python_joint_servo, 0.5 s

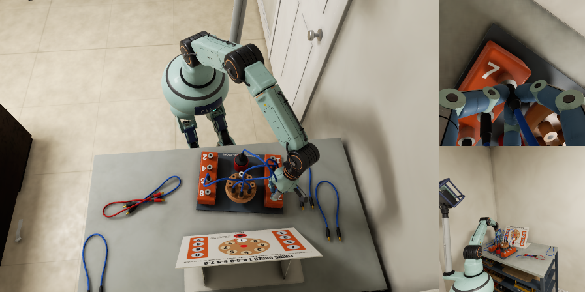R joints -6 44 63 -15 68 126, 616 12 100, -1 -22 -97, -40 -89 21, 7, tips 0 -11 143, 10 6 143, -9 6 143. Torso joints 272. Base. Camera 906 -359 1213, -44 21 -87, 44 90 0
arm.servo_j([-0.108, 0.773, 1.094, -0.258, 1.180, 2.193])
arm.gripper.move(0.007)
arm.move_thumb(0.000, -0.011, 0.143)
arm.move_index(0.010, 0.006, 0.143)
arm.move_middle(-0.009, 0.006, 0.143)
torso.move(0.272)
base.move(0.000, 0.000, 0.000)

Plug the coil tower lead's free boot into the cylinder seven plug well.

arm.servo_j([-0.106, 0.806, 1.085, -0.259, 1.162, 2.196])
arm.gripper.move(0.035)
arm.move_thumb(-0.001, 0.018, 0.120)
arm.move_index(-0.025, -0.015, 0.107)
arm.move_middle(0.026, -0.015, 0.107)
